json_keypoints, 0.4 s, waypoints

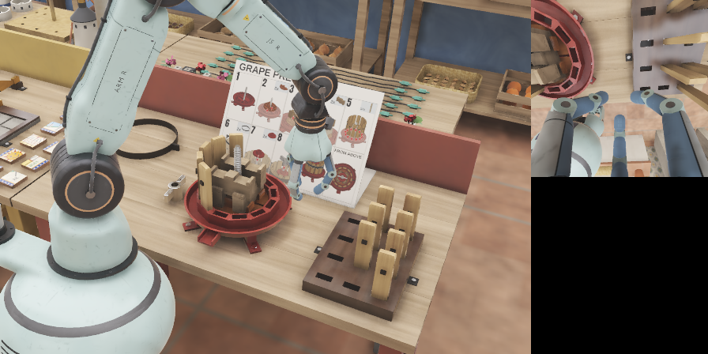R 294 -293 203, -1 1 -100, -57 -82 -1, 38, tips 0 -27 146, 23 13 147, -23 14 146. Base. Camera -660 -647 946, 74 35 -58, 44 -90 2
{"arm": {"points": [294.6, -294.1, 323.4, 310.3, -268.9, 203.6, 277.3, -316.2, 203.2], "thumb": [0.0, -26.7, 146.4], "index": [23.2, 13.1, 146.6], "middle": [-23.2, 13.8, 146.4]}, "base": [0.0, 0.0, 0.000]}

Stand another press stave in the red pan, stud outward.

{"arm": {"points": [294.9, -399.3, 314.9, 322.9, -392.6, 195.0, 267.5, -406.2, 194.8], "thumb": [0.0, -27.2, 146.3], "index": [22.1, 12.7, 146.2], "middle": [-23.0, 13.9, 146.7]}, "base": [-0.4, 0.4, 0.000]}
